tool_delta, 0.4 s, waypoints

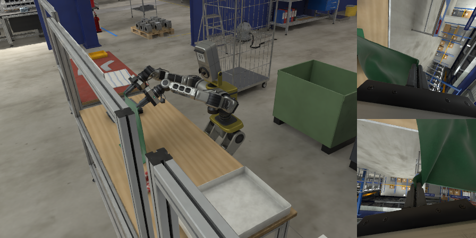R -388 764 1657, -74 47 -49, 65 28 -71, 3. L -282 763 1454, -82 46 -33, -41 -89 -22, 3. Base. Camera 1977, -3 51 86, 100 6 0

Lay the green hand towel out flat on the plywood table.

R629556430491532486499 L495361430533505498499 B500500500
